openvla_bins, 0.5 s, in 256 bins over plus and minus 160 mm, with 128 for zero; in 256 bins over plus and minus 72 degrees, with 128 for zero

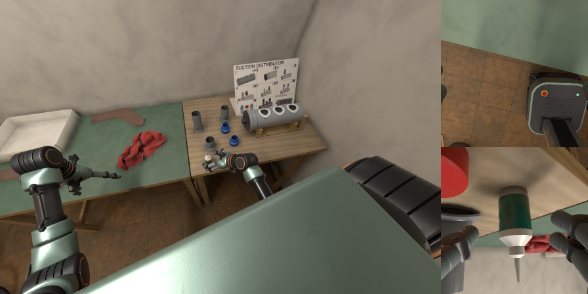R -49 63 753, -64 2 77, -55 68 -48, 67, tips 0 -43 145, 12 42 147, -12 41 147. L -511 152 612, -4 49 87, 91 -34 23, 126, tips 0 75 145, 12 -74 147, -12 -74 147. Base. Head -24 56. Camera 714, 0 -55 -83

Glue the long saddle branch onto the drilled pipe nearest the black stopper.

101 65 117 119 124 138 137 128 128 128 128 128 128 128 128 128 128 128 128 128 128 128 255 128 128 128 128 128 128 128 128 128 128 128 128 128 128
